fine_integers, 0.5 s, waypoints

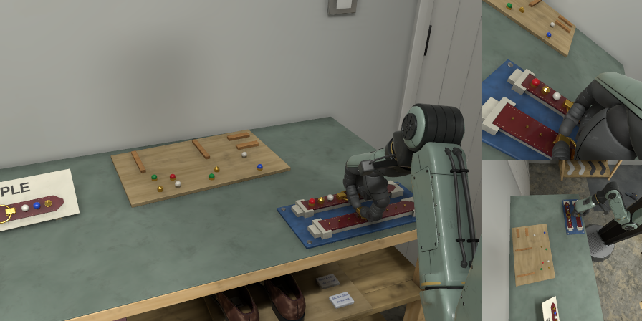R 409 -217 878, 0 0 -100, 92 -40 0, 1, tips 22 41 129, 24 69 131, 8 52 84, -13 50 75. Base. Camera -10 431 1393, 68 -56 -48, -64 -77 -1
40857,-21706,87801,26297,17182,-31,69,2187,4084,12867,2433,6884,13083,849,5242,8434,-1334,4957,7521,0,0,0

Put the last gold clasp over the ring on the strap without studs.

40877,-21698,87021,26372,17067,-31,8,2217,4187,12754,2439,6674,12944,840,5243,8417,-1333,4956,7530,8,5,4
